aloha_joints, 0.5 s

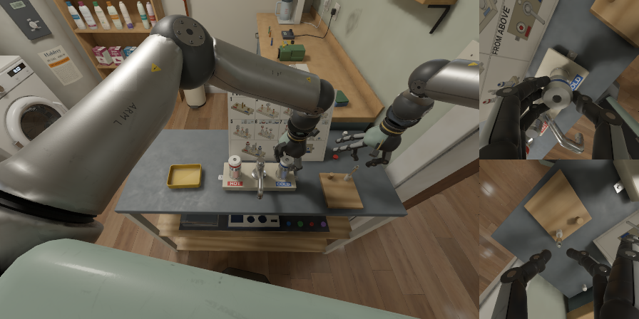R joints 110 41 -127 83 -68 17 67, 594 -337 151, -1 0 -100, 44 90 0, 24, tips 0 -22 145, 23 98 133, 0 20 147, -23 102 129. L joints 104 -9 -121 75 -61 17 -149, 556 -79 125, 8 1 -100, -81 -59 -7, 41, tips 0 27 144, 23 -22 145, 0 -32 146, -23 -19 144. Torso joints 760. Base. Head 11 53. Camera 129 12 678, 59 12 -80, 19 -98 0
[1.822, -0.150, -2.105, 1.301, -1.072, 0.305, -2.601, 0.33, 0.000, 0.027, 0.144, 0.023, -0.022, 0.145, 0.000, -0.032, 0.146, -0.023, -0.019, 0.144, 1.914, 0.711, -2.212, 1.457, -1.192, 0.303, 1.174, 0.19, 0.000, -0.022, 0.145, 0.023, 0.098, 0.133, 0.000, 0.020, 0.147, -0.023, 0.102, 0.129, 0.760, 0.000, 0.000, 0.000, 0.193, 0.926]

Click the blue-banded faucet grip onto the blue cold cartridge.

[1.809, -0.154, -2.113, 1.292, -1.065, 0.298, -2.604, 0.20, 0.000, -0.001, 0.133, 0.023, -0.009, 0.141, 0.000, -0.006, 0.140, -0.023, -0.012, 0.142, 1.913, 0.709, -2.212, 1.453, -1.192, 0.304, 1.172, 0.19, 0.000, -0.022, 0.145, 0.023, 0.102, 0.129, 0.000, 0.020, 0.147, -0.023, 0.102, 0.130, 0.760, 0.000, 0.000, 0.000, 0.192, 0.926]
